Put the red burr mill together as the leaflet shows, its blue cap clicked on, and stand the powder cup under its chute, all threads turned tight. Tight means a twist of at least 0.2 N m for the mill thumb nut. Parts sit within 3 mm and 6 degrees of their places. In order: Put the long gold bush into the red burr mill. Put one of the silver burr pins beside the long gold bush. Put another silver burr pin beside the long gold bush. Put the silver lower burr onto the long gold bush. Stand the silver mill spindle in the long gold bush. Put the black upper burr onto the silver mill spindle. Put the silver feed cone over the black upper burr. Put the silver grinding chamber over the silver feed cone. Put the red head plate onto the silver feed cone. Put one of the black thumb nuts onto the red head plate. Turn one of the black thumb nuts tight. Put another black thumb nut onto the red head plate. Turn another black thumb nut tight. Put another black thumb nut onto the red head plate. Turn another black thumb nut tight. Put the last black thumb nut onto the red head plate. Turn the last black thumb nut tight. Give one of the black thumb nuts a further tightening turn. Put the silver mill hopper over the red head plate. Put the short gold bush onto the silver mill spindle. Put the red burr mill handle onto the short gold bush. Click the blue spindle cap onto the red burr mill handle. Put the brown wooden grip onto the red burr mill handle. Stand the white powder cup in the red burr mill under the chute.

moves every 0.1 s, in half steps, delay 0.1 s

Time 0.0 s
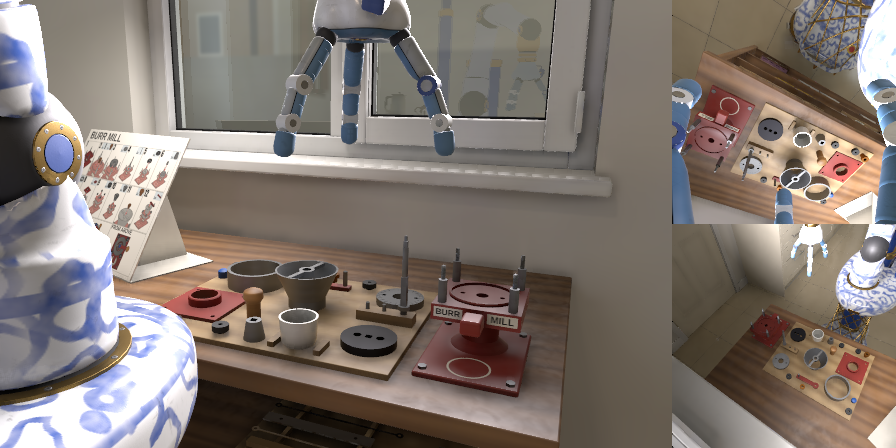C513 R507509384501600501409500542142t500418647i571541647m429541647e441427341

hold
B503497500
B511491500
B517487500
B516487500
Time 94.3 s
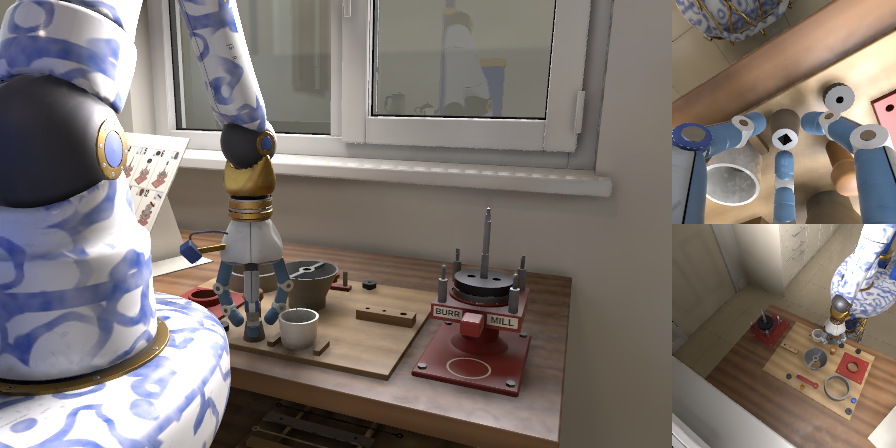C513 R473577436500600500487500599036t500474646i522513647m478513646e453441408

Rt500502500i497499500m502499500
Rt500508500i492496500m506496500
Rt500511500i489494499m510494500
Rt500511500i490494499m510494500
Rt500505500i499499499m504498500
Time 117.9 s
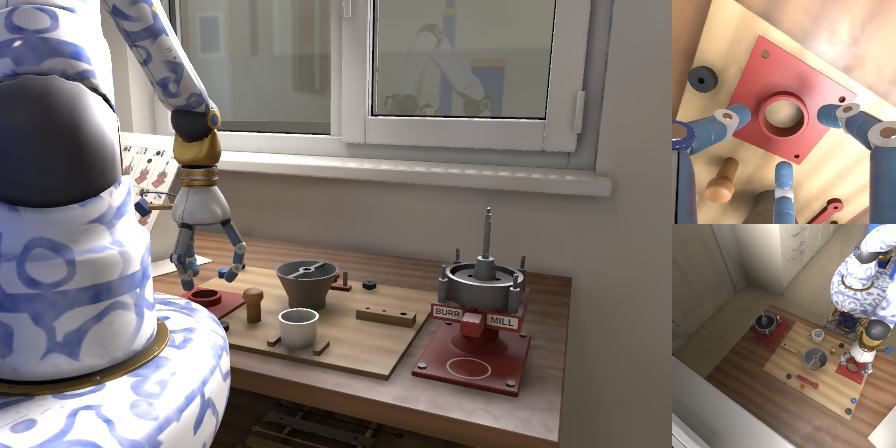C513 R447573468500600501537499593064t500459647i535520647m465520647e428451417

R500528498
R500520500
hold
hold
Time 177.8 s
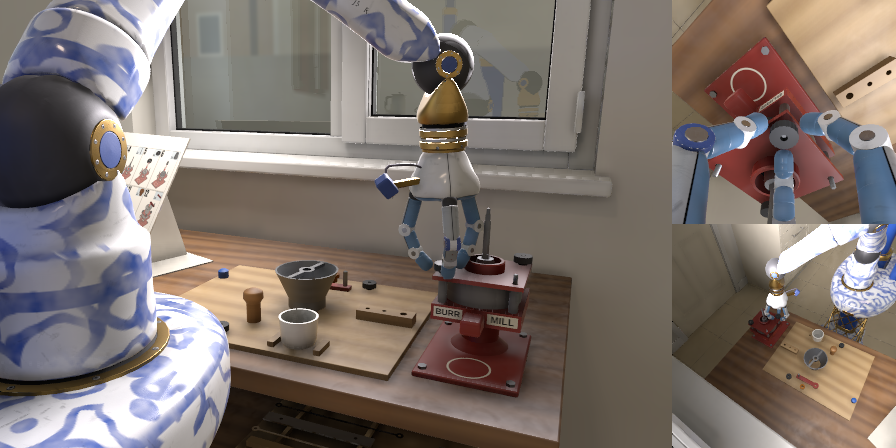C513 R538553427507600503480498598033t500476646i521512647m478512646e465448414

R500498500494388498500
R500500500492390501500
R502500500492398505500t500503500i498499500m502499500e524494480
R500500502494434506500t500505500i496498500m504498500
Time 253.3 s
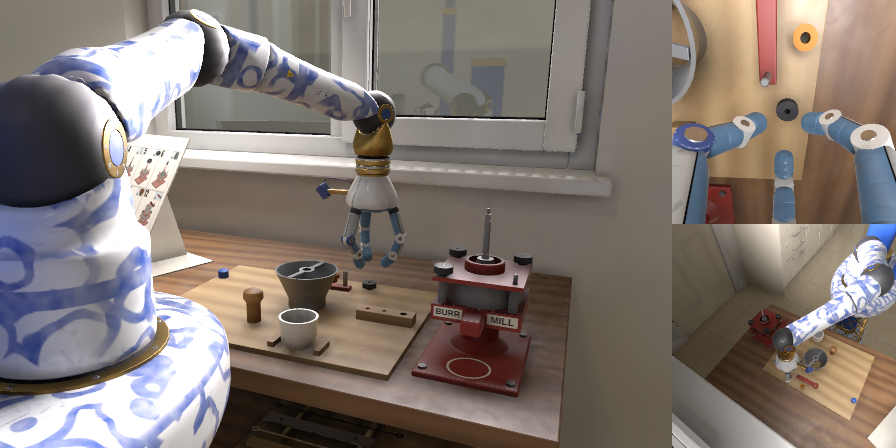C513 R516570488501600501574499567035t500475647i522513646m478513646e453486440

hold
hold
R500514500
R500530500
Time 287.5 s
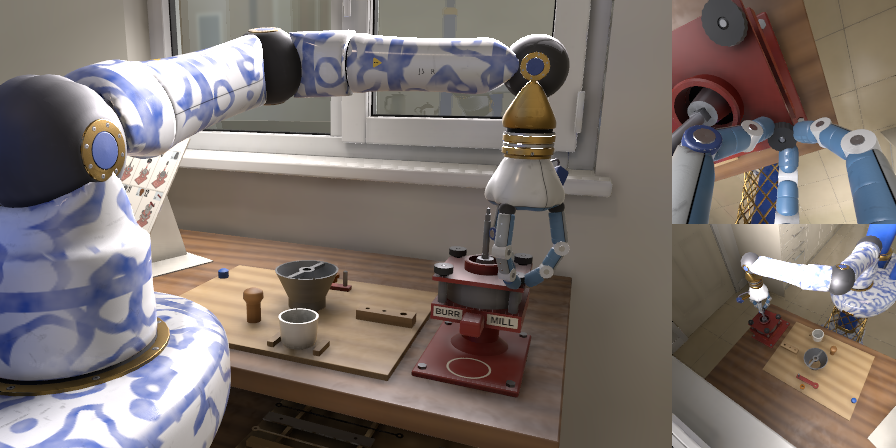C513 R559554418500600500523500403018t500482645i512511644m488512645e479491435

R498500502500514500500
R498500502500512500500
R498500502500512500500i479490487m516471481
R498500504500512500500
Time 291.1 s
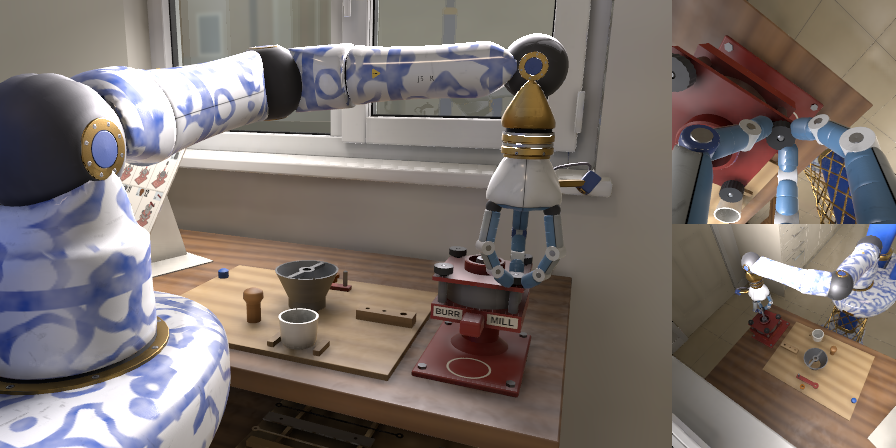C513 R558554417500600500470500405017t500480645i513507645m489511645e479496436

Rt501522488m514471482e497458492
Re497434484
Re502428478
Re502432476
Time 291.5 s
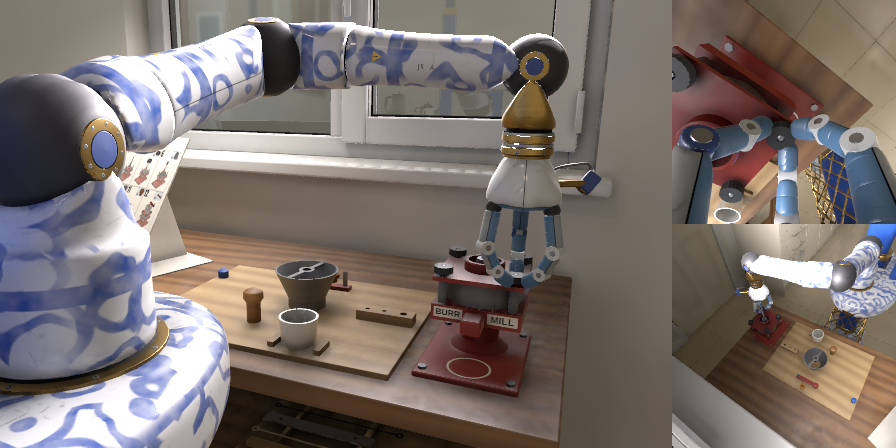C513 R559554417500600500470500405017t500480645i513507645m489511645e479484433

R500500502500510500500e501454482
R500500504500524500500e499482492
R500500504500534500500
R500500500500496500500
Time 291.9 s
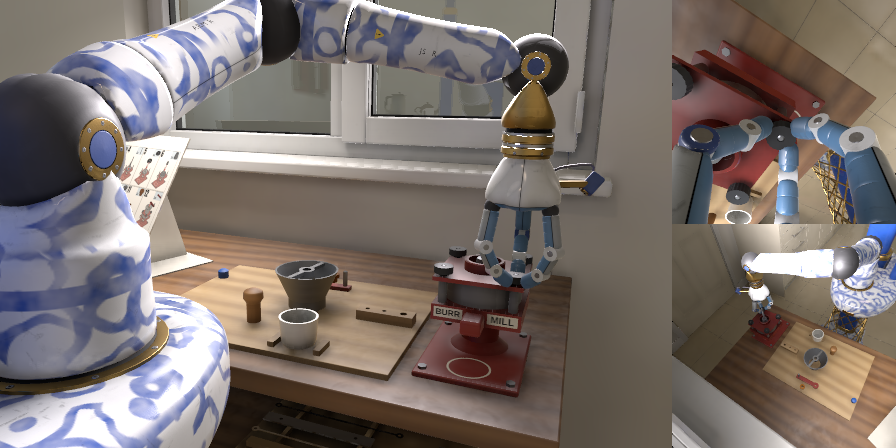C513 R558554417500600500456500410018t500481645i515507645m486507645e479479431

Rt501524487i478492487m517476482
Rt500523488i479489487m521483484
Ri479483485m513507498
Rt500519490i481482486m519509494
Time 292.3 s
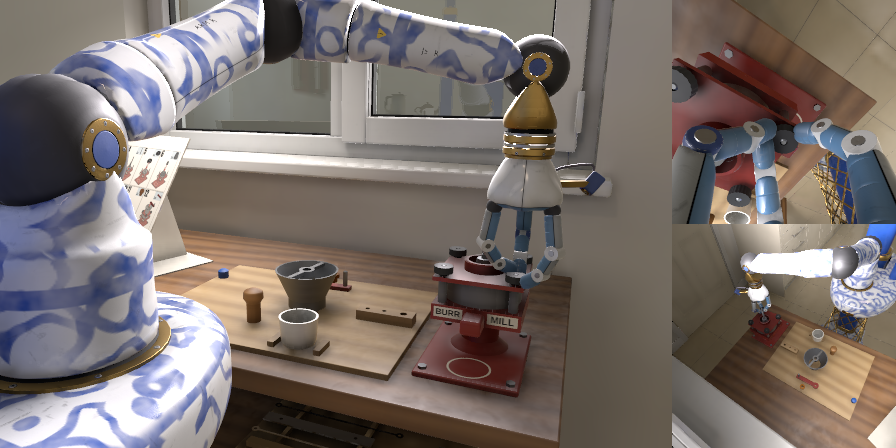C513 R559554418500600501464501407016t500485644i512511645m491487637e479478430

Rt500515492i484487489m515506495
R496498496t500506497i493494496m505501498
R496496498t500499500i499500500m499499500
R496494498t500498500i501500500m498500500
Rt500499500i501501500m498501500
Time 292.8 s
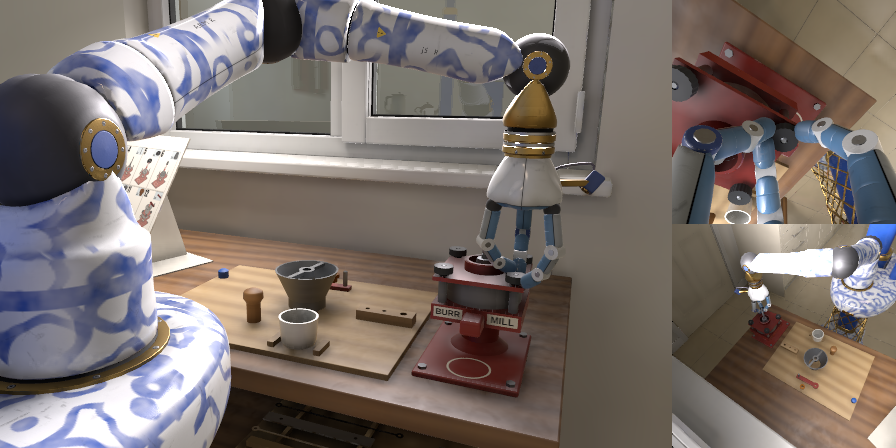C513 R559553418500600500464500407020t500482645i514512646m489486637e479478430

R498498498504498502500t500499499i501501499m498502500
R500500498508494503500t500497499i502502499m497502500
R500500498508462501500e509490491
R500500500508426499500
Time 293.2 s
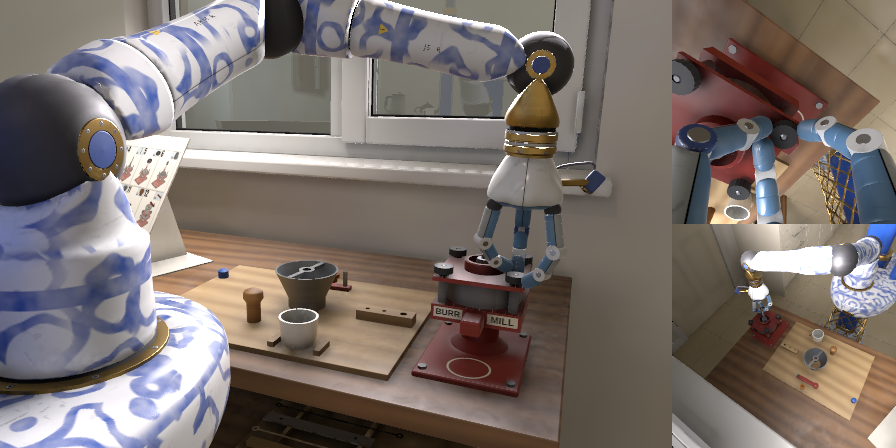C513 R559553418499600504475504403024t500479644i516514645m486488637e481476429

R500498500504408498500t500499501i503500501m494510505
R500498500500408494500t500497503i503497502m499521510e499484492
R500500502494440494500t500500502i501496501
R500502500492476495500t500502501i499496501m499515505
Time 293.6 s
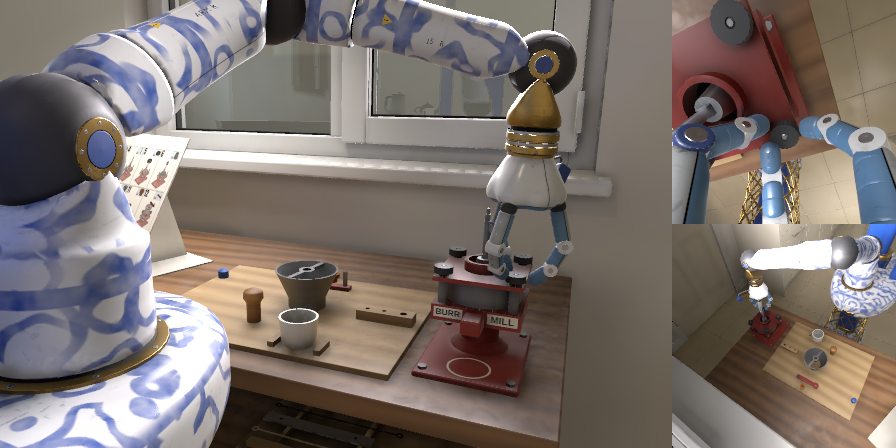C513 R559553418499600502536502407026t500477646i518511646m482506647e480473427

R502502500494496496500t500505500i497497500
Rt500505500i497498500
Rt500501500i498499499m504498499
R500500500t500506497i491494495m512493495
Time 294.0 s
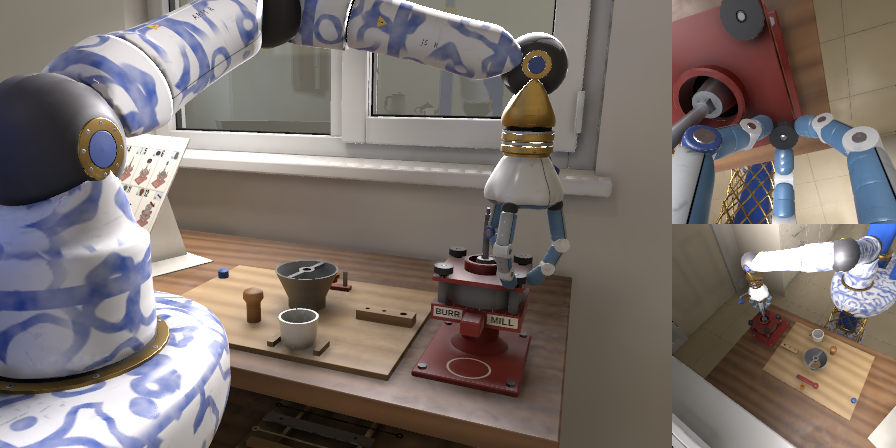C513 R559553418501600500536500407023t500481647i516510647m483510647e480474428

R500500500500502500500t500509495i487492493m516491492
R500500500500514500500t500513493i483490490m518489490
R500500500500526500500t500514493i482490490m519488489
R500500500500532500500
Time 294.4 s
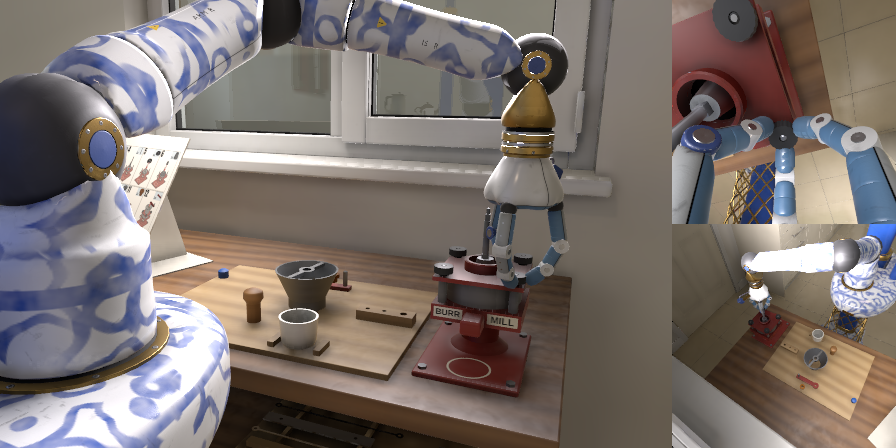C513 R559553418501600500526500404019t500482645i515508645m486510646e480474428

R500500502500534500500
R500500502500536500500m517486489
R500500502500536500500t500514493i480492489m518485488e500512506
R500500500500534500500t500516492i477491487m520483486
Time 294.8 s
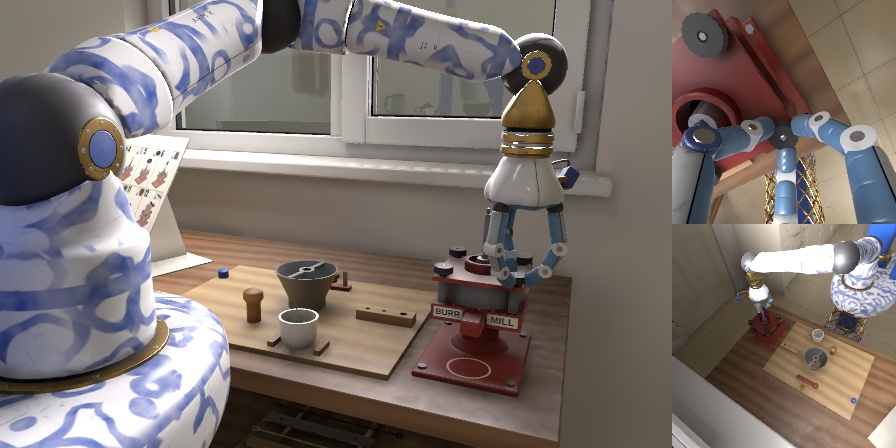C513 R559553418500600500500500400019t500482645i516506645m487511646e479476429

R500500502500534500500t500518490i474491484m521481483
R500500502500536500500t500519489i473491483m521479482
R502500500500536500500t500519490i472493483e500512506
R502498500500536500500m520477483
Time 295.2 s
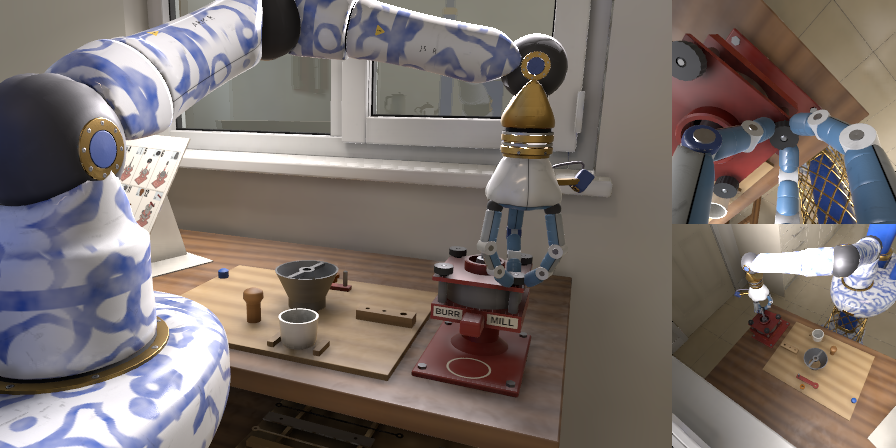C513 R559554418500600500475500403018t500483645i517504645m489512645e479478430

R502498500500534500500
R502500500500528500500i471494483m519476482
R500500500500518500500
R500498500500514500500t501518490i471495483m518475482
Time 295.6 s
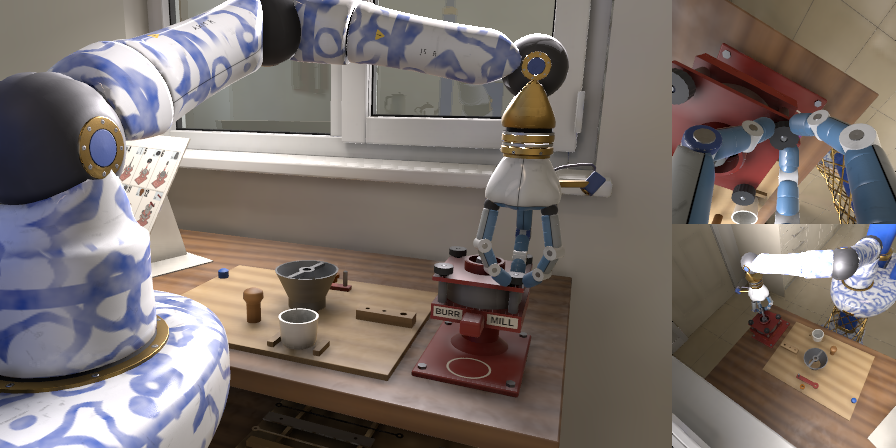C513 R559554418500600500457500410018t500482645i517504645m489512645e479479431

R500498500500512500500
R502500500500512500500t501519490i470496483m518474482
R502500500500512500500
R500498500500514500500t501519490i470497484m518473482
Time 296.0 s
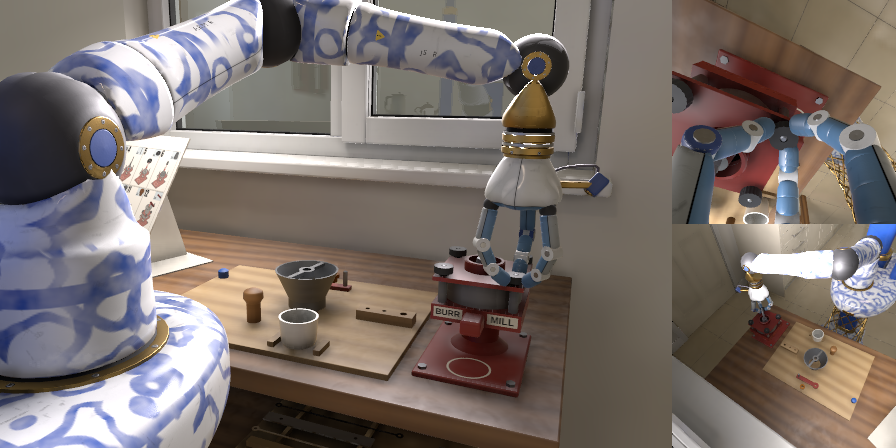C513 R559554418500600500449500414018t500482645i516504645m488512646e479479431

R500498500500514500500t501519490i471498484m518472481
R498500502500512500500e496508504
R498500502500512500500t501519490i472500485m518470480
R498498502500512500500
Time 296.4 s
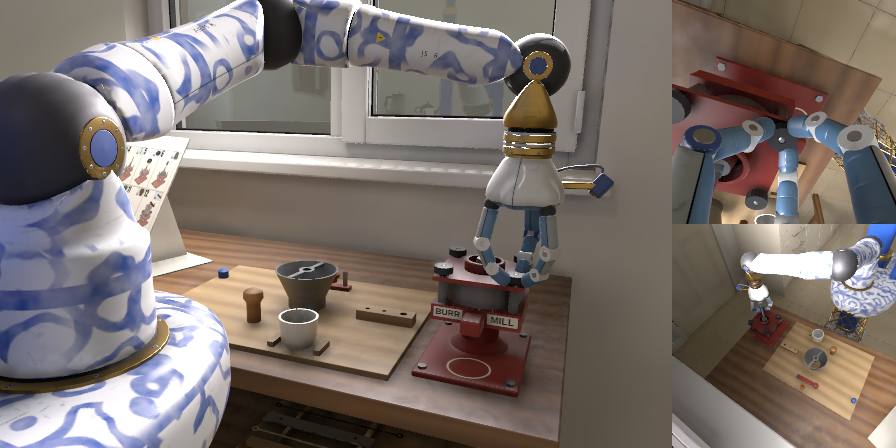C513 R559554417500600500441500419017t500482645i514504644m487512646e479481431

R498500502500514500500
R498500504500522500500t501519490i472501485m518469479
R498500504500530500500
R498500504500534500500
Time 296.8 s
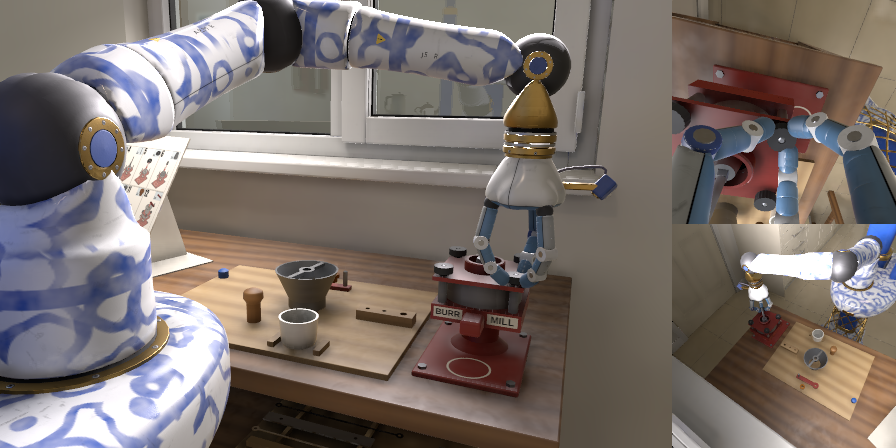C513 R559554417500600500428500431017t500482645i510511644m487512646e479481431

R500500502500494500500t501519490i473501486m518468479
Rt501520489i484489489m517469480
R504500500500490500500t501520489i502487499
Rt501520489i499484495m517473482
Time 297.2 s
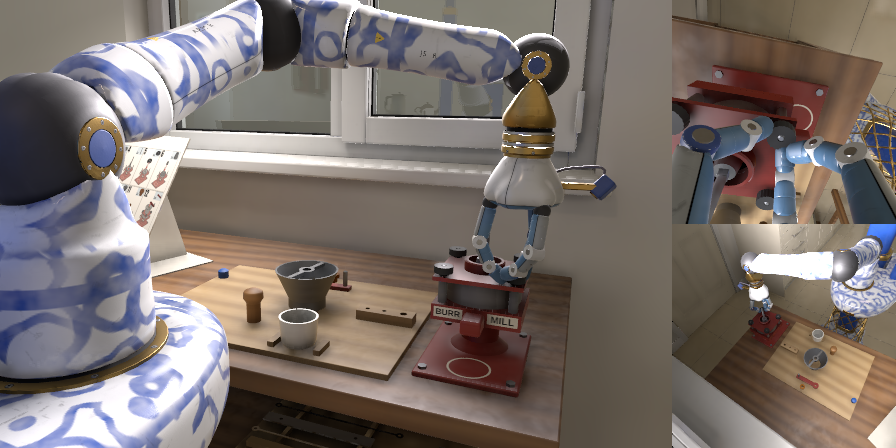C513 R558553417499600500432500426017t500481646i495513638m486508646e479480431

hold
Rt501515493i498490497m513481489
R502498504t500505498i500497499m504494497
R502496506t500499500i501501500m500501500
Rt500499500m499500500
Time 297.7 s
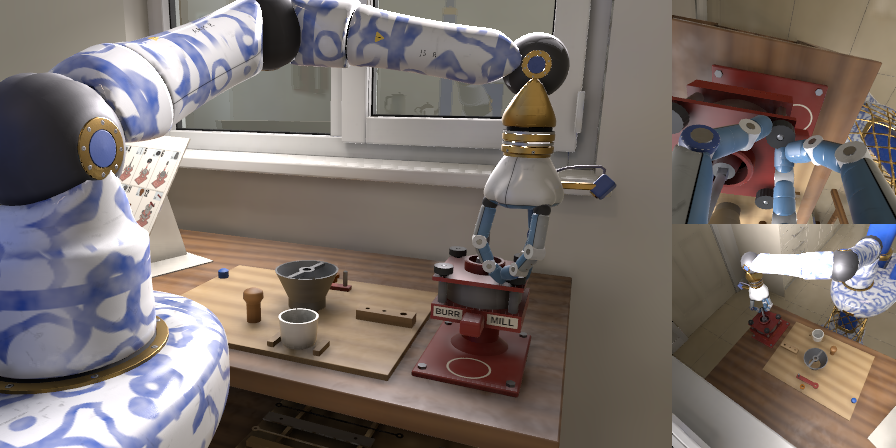C513 R558553417500600500432500426019t500480646i495514638m485510646e479480431

Rt500498500i502501500m499500499
R502498500506500500500t500497500i503500500m498499499
R502500500508488499500t500497500i504501501m497500499
R500500500506446500500t500499500i504500501e504488494
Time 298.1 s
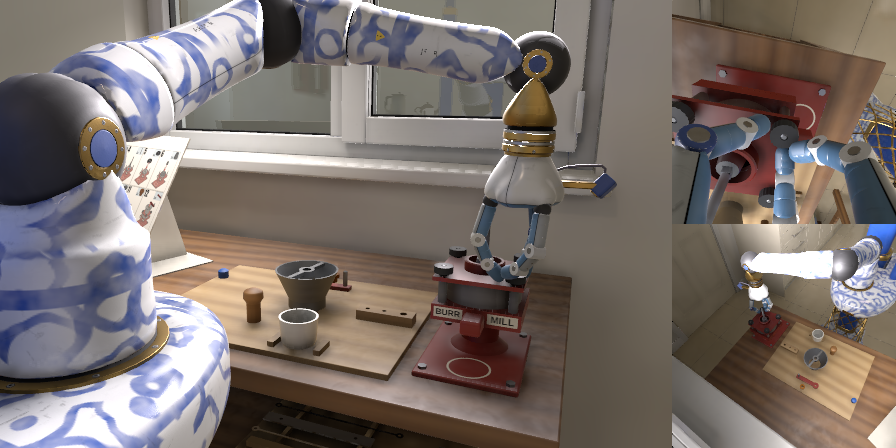C513 R559553418500600503435502424024t500477646i497516638m483510646e480479430

R500500500502414498500t500502501i518492509m501499501
R500500500498438496500t500503501m502499501
R500502500494478496500t500504501
R502506504t500503500i513494505m501500500
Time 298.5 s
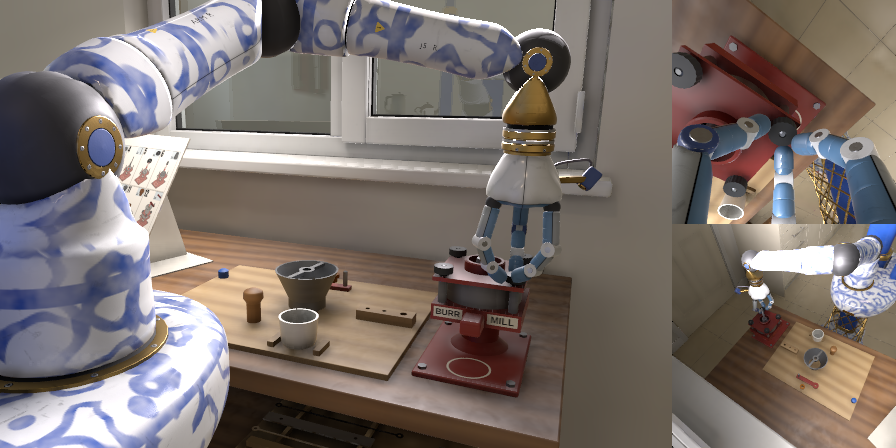C513 R558552417501600501471501404021t500479647i504515642m483510647e479477430

Rt500508496i503489500m509495495
Rt500514493i496485495m517490490
Rt500515492i494483494m517490490
R502506504500504500500t500517492i491482492m518490489
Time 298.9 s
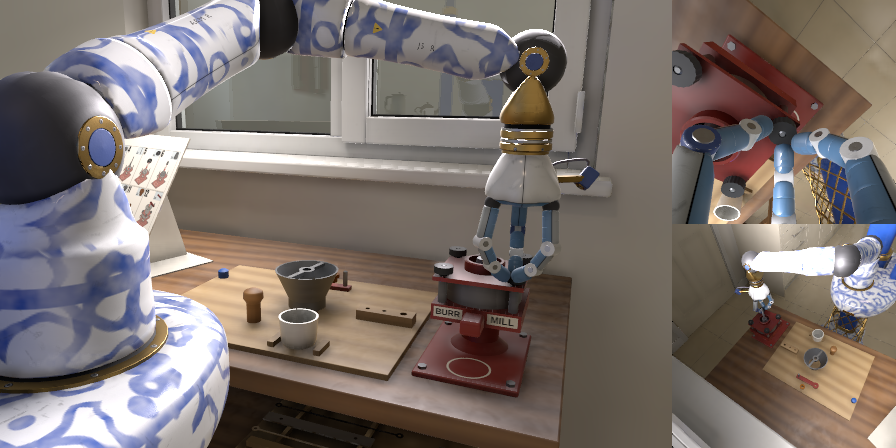C513 R558552417501600500471501404017t500481646i503515642m487508644e479477430

R502506504500516500500t500520489i487479488m521488486
R502508504500528500500t500520489i486479487m521488486
R504508504500536500500t500520489m520488487e500516506
R504510504500536500500t500518491m516489490e500518506
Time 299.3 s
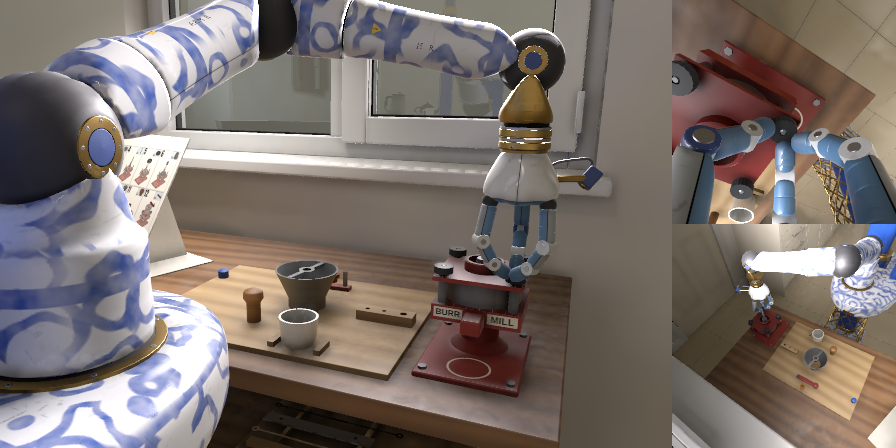C513 R558552418501600500455501410010t500487643i502514642m490507643e478478431

R506512504500536500500i488480488m518488487e500516506
R506512504500536500500i487479487m519487486e502514506
R502502500500492500500e500500500
Re500498498
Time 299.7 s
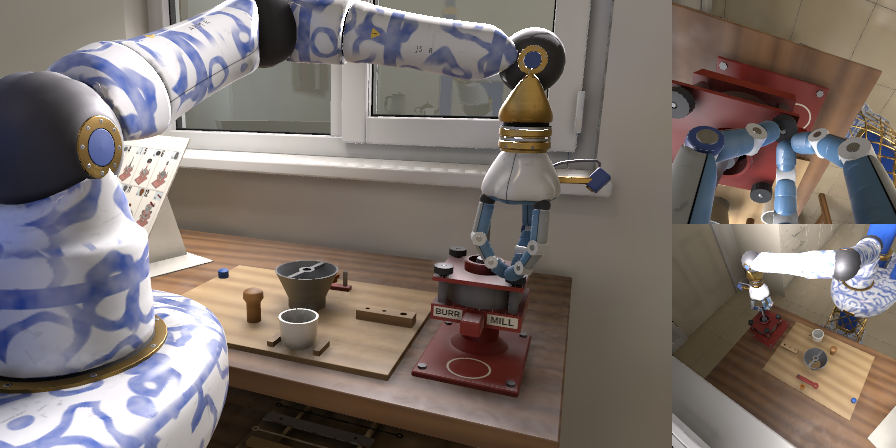C513 R558552418500600501448501415010t500487643i501514642m490506644e478479431

R502502502
hold
hold
R504504502498516500500
R504506502498532500500i489480488m518489487
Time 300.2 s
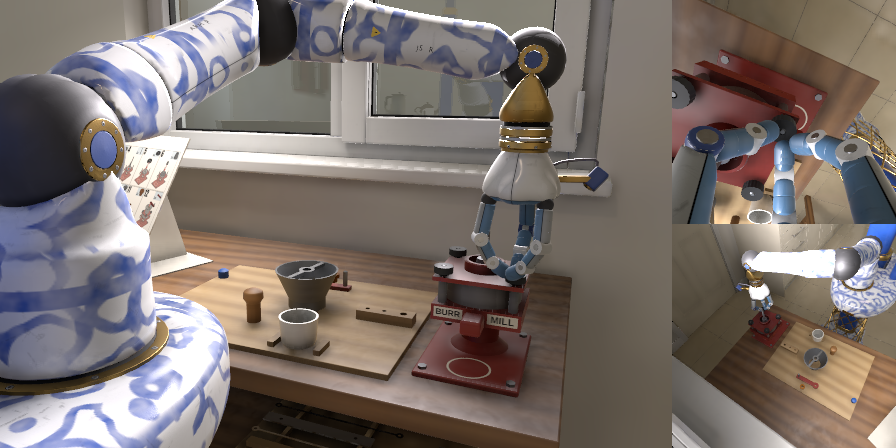C513 R558552418501600500445501416010t500486643i501514643m490506644e478479431

R504508502500538500500
R506510500500536500500t500513494i489481488m516489488
R502500500500498500500
hold
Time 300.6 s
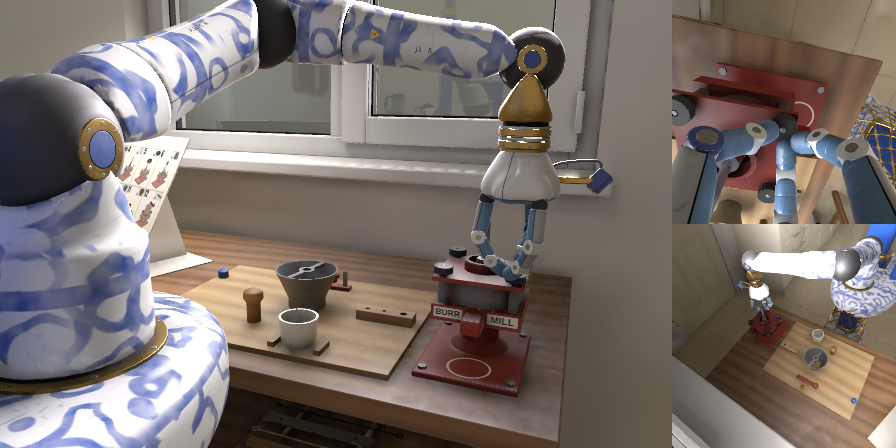C513 R558552418501600501431501428010t500486643i502514643m491507644e478479431

hold
hold
hold
R504504500498514500500t500512493i491481489
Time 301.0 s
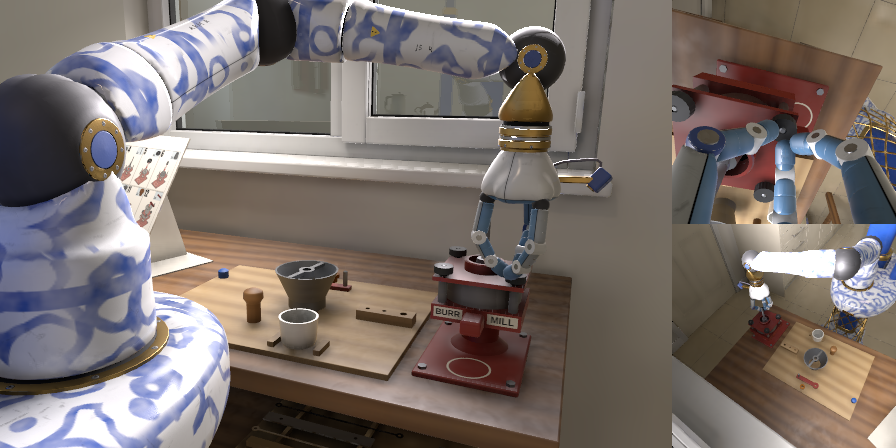C513 R558552418501600501436501423010t500486644i501514643m491507644e478479431

R504506502498528500500t500511494i492482490m515490489
R506508500500536500500m514490490
R506510500500536500500t500510495i492482491m513490491e504520506
R508512497498528500500i490482490
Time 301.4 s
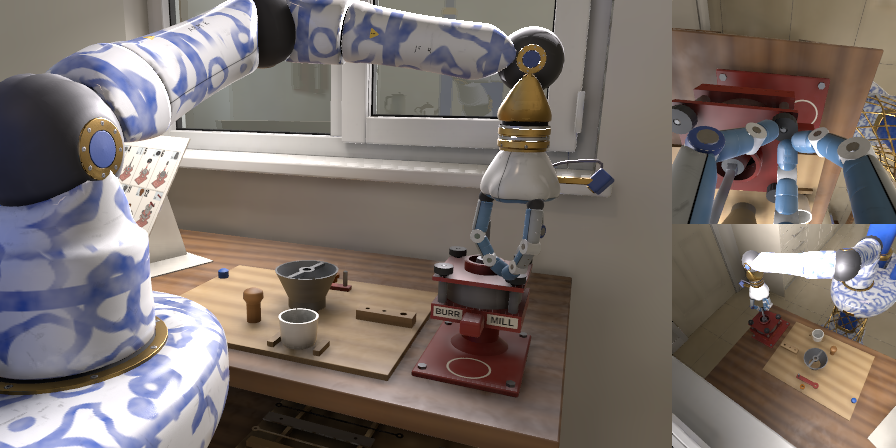C513 R558552418501600501421501438011t500486644i504514643m493508643e478481432

R502502500500492500500
hold
hold
hold
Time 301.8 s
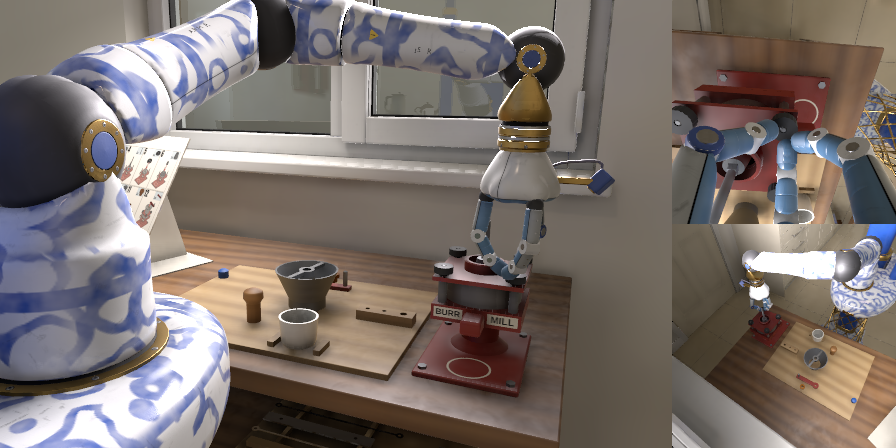C513 R558552418501600501424502435010t500486644i503514643m492508644e478480432

R504502500
Ri490485491m512490491
R508500499t500504498i497489495m504494496
Rt500495501i509496501m493501501
R508500497t500489503i517500503m486504503
R508502497500494500500t500488504i519500504m485506504
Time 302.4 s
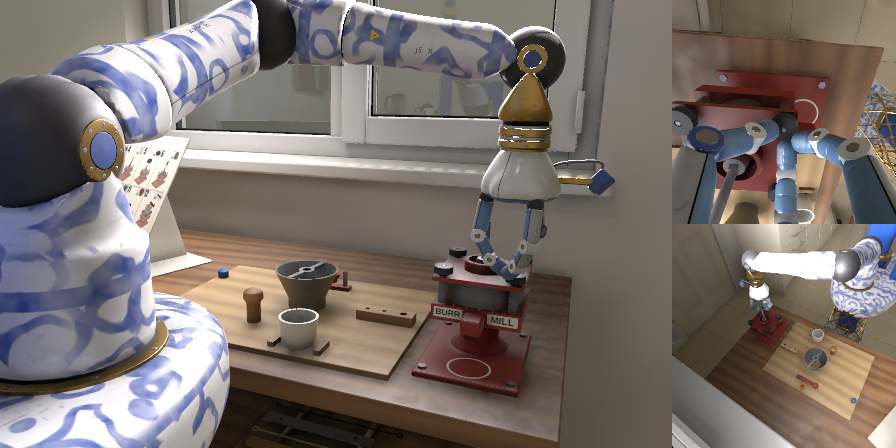C513 R558551418501600501424501435017t500482645i509513644m488508644e478480431

R504504500504466502500t500490503i516501503m487506503
R500504500506442502500t500497501i507499501m495503501
R500506500500432500500i502499500m499500500
R500506500494438496500t500501500i499499500m502499500
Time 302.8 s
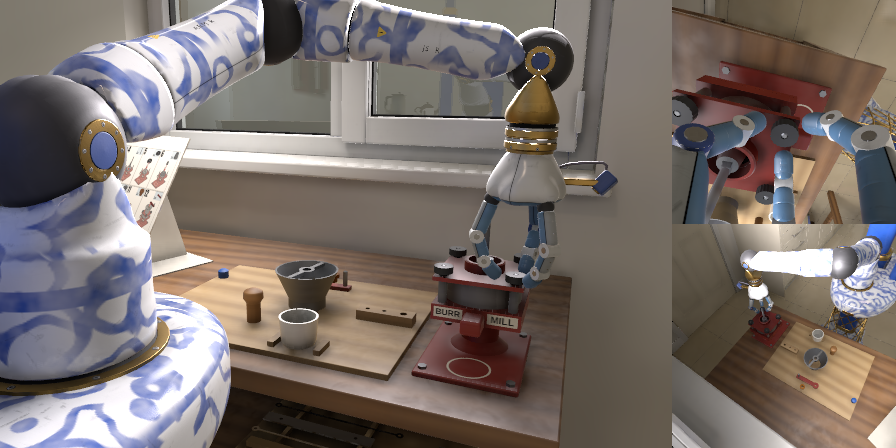C513 R559553418499600503452502412037t500474647i523513647m477513647e480478429

R498502500494466496500t500501500
R498500500498490498500
hold
hold
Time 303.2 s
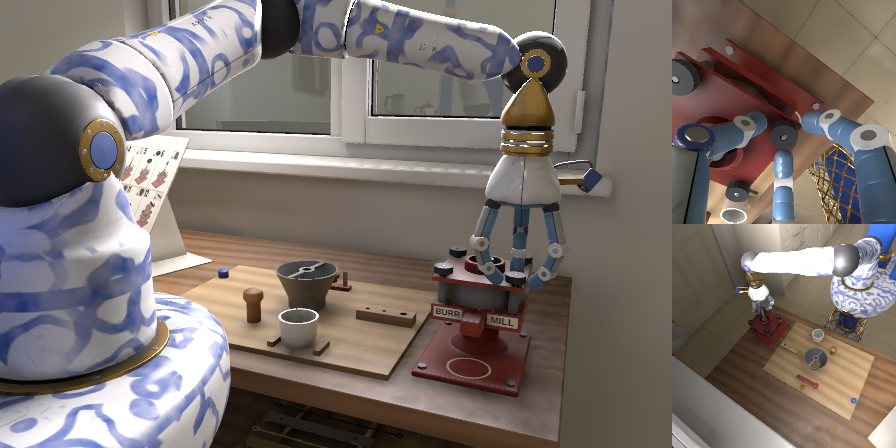C513 R559553418501600500467500406035t500475647i522513647m478512647e479477430

R500476500500498500500
R502454502500488500500e498484494
R502444504500458500500e497474488
R502446506500428500500e499464482
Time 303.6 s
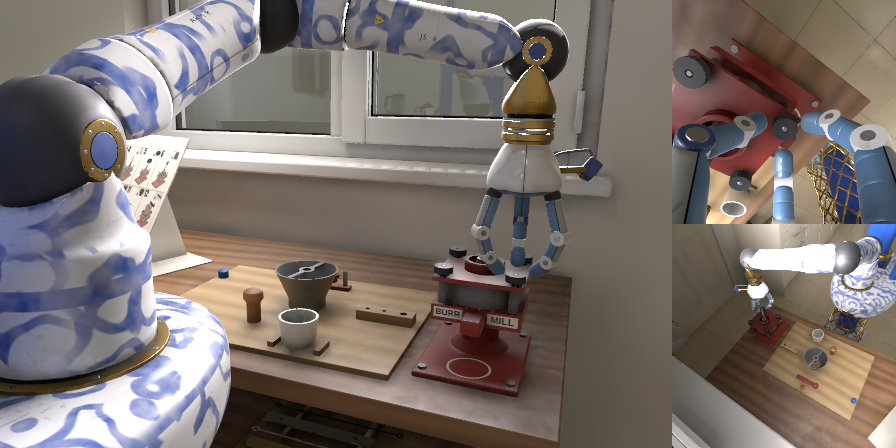C513 R559547418501600500474500403034t500475647i522513647m478512647e478473428

R505450510500410500500e502462478
R505456512500406502500e504466478
R507462517500406502500e506472477
R510466519500404500500e508474477
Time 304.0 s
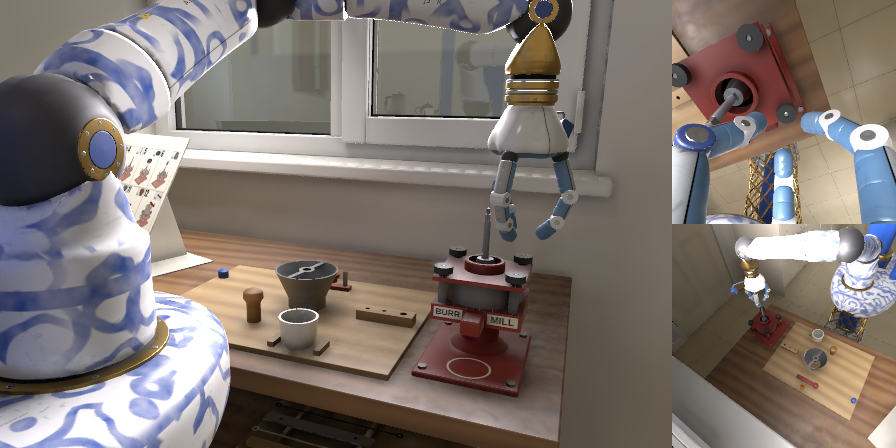C513 R560536420500600500540500408034t500475647i522513647m478512647e479466423

R512472525500404500500e510480479
R512476531500404500500e515486481
R515484533500404500500e519492484
R517492535500404500500e521498486
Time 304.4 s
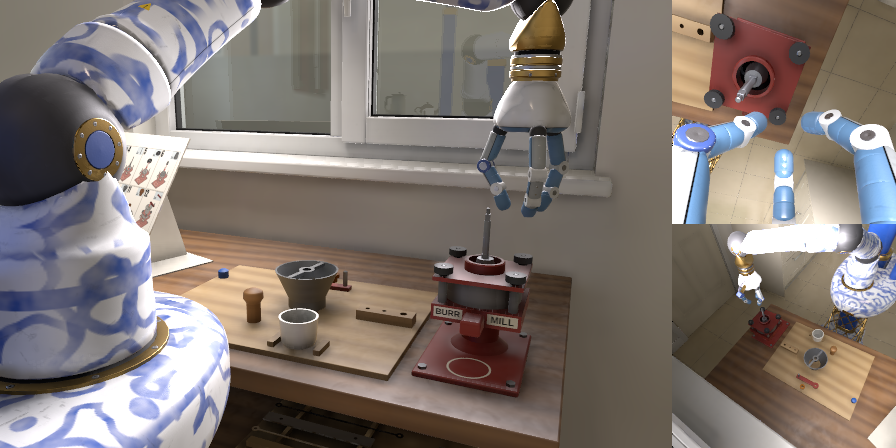C513 R562531426501600500590499457034t500475647i522513647m478512647e482463419

R517502537502404500500e523504488
R515512537502404502500e523510492
R515520533500404500500e524512494
R514532529500410500500e522514496
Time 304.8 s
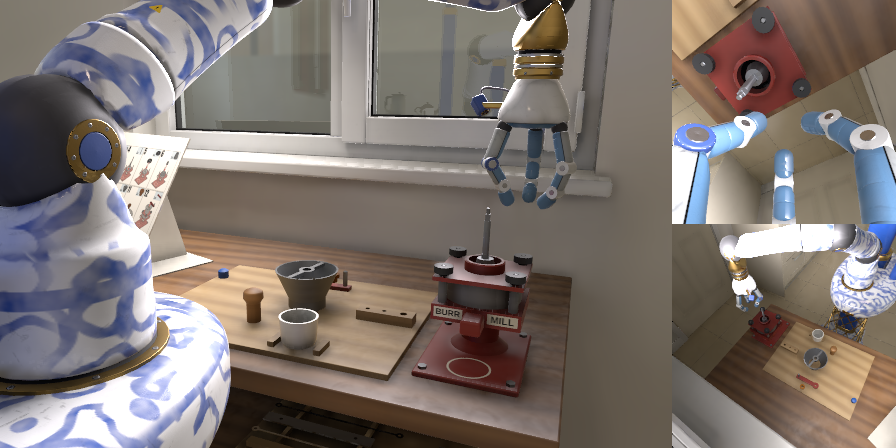C513 R566532434500600500596500527034t500475647i522513647m478512647e487465418

R510554523502428500500e518522503
R507570517502454500500
R505566508502478500500
R500552502
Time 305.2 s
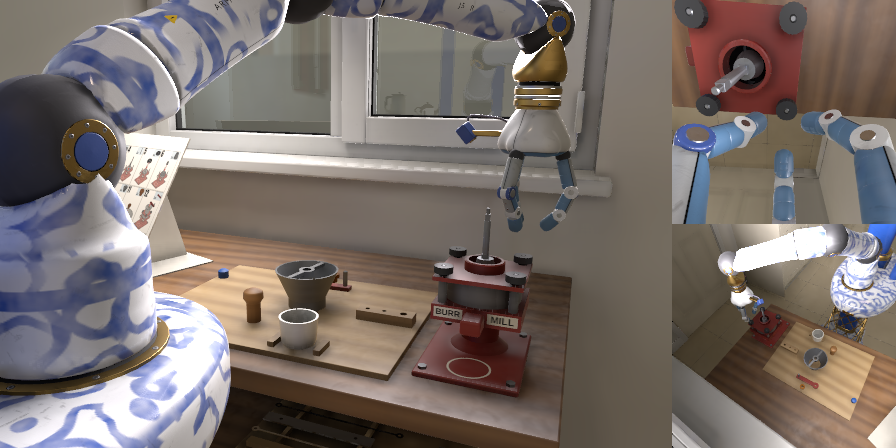C513 R568545439500600500573500568034t500475647i522513647m478512647e491470419

R498528500
R498510500
hold
hold
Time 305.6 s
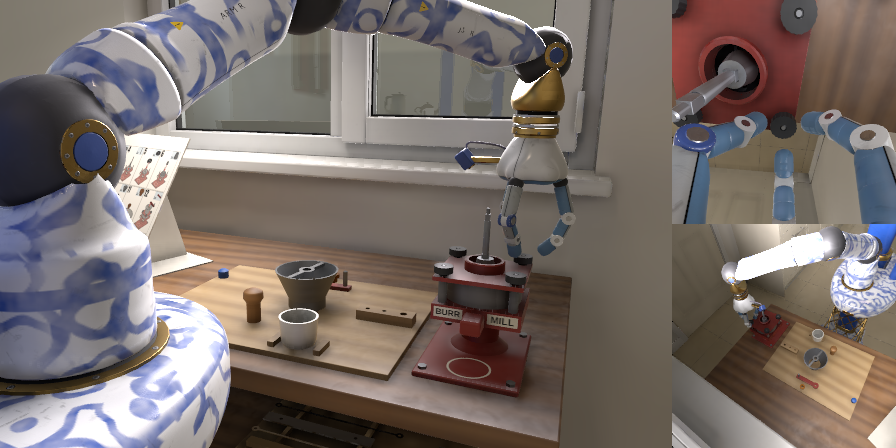C513 R568549439500600500573499569034t500475647i522513647m478512647e491471419

R500506500
R500514500
R500518500
R500516500
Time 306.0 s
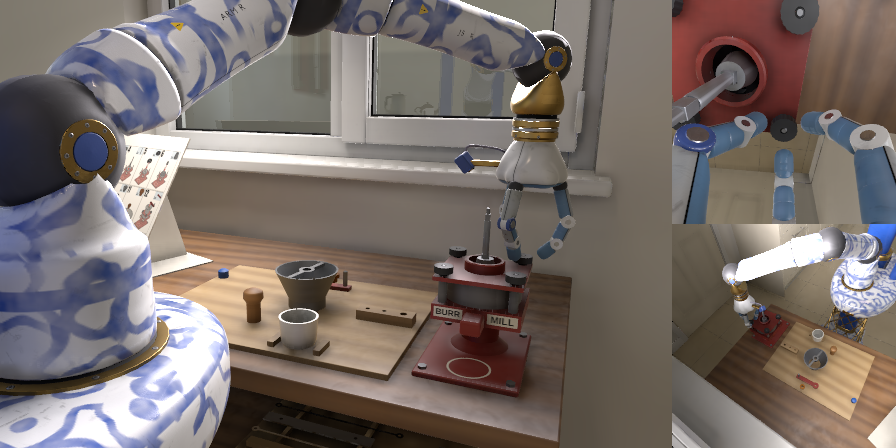C513 R568551439500600500573500568034t500475647i522513647m478512647e491472420

R500510500
hold
Rt500500499
Rt500507500i495497500m505497500
Rt500506500
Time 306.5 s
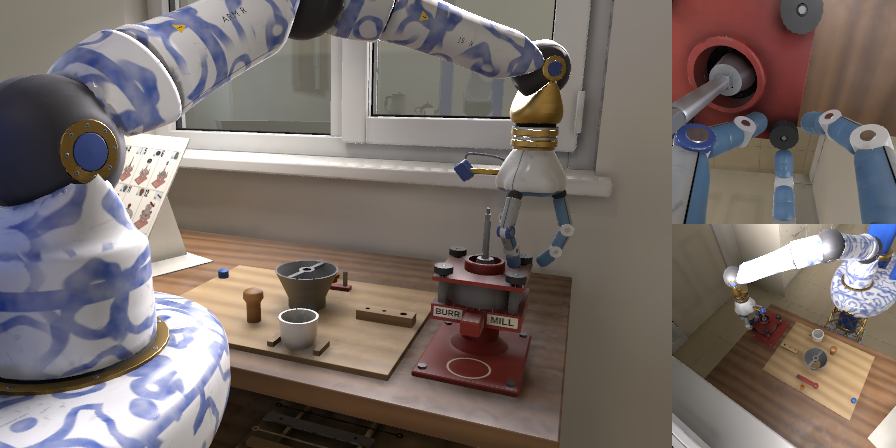C513 R568553439500600500573499568033t500476647i521512647m479512647e491472420

Rt500505500i495497500m505497500
Rt500502499i498499499m503499499
Rt500506498i493496497m507496497
Rt500510496i489494494m511494494
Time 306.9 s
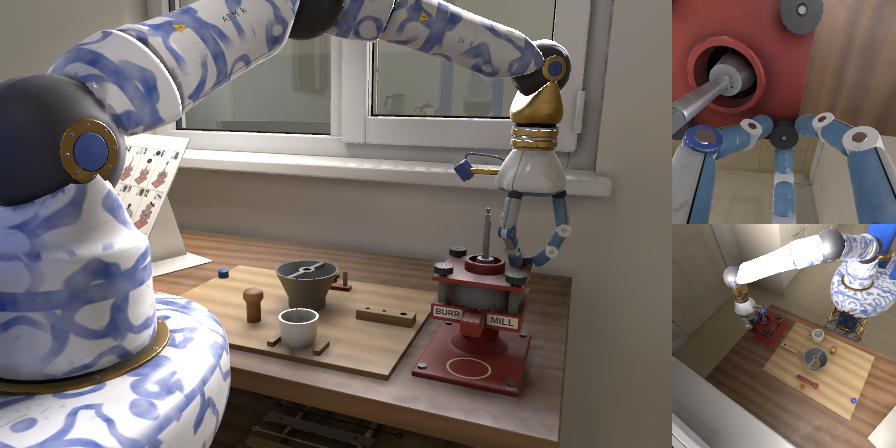C513 R568553439500600500573499568020t500482646i516509646m485509646e491472420

Rt500513494i485491492m515491492
Ri486492493
Rt500511495i487493493m513492493
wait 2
R500498500500538498500t500516492i481489488m519489488
R500498500500578498500t500520489i476486484m524486484
R500500500500592500500t500521489i475486484e493518517
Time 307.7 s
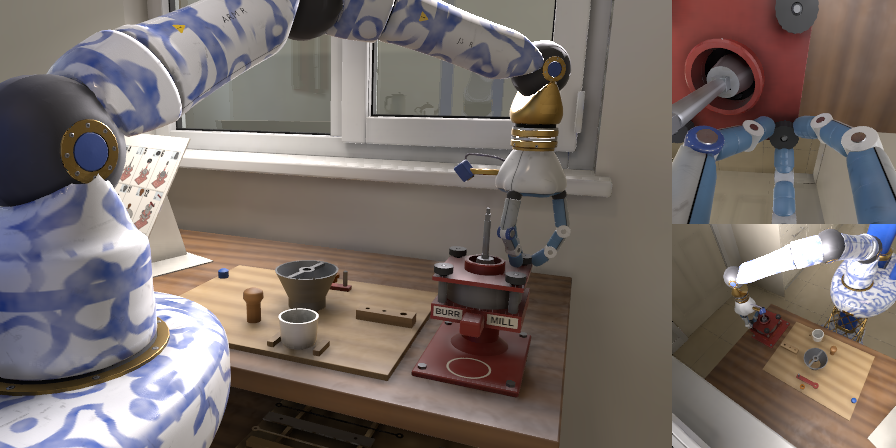C513 R568553439501600500585499553019t500482646i515508646m486509646e490473421

R500500500500588500500m524485483
R500498502500568500500i475487484
R500500500500546500500
R500500500500534500500
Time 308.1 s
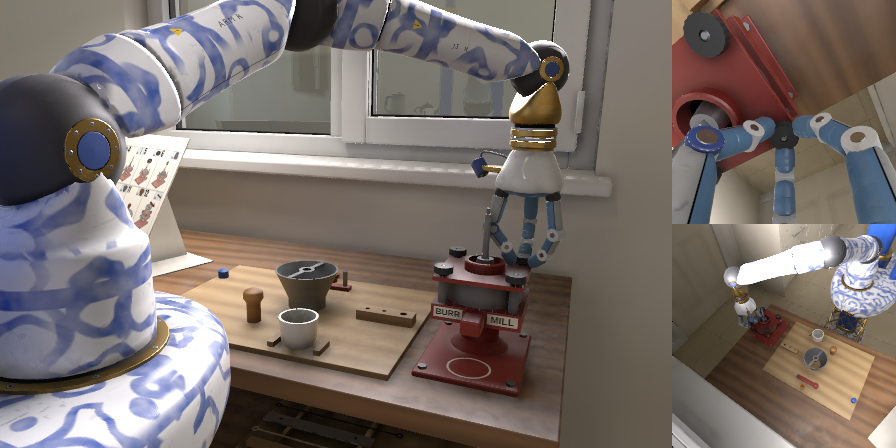C513 R568553439501600500600499499018t500483646i516508645m486509646e489476423

R500498502500532500500i475488484m522484484
R502498502500532500500
R502498502500532498500
R500500502500532498500
